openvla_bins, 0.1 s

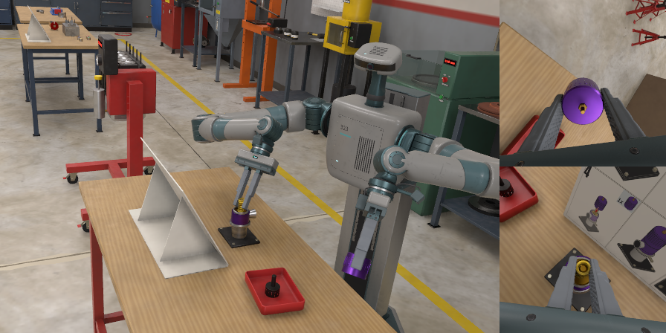R -27 118 1615, -35 92 -15, -87 -26 42, 20. L 250 228 1200, -35 93 -12, -17 -19 -97, 57. Base. Camera 850, 8 -92 -38

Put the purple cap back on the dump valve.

128 128 128 128 128 128 99 128 128 128 128 128 128 94 128 128 128
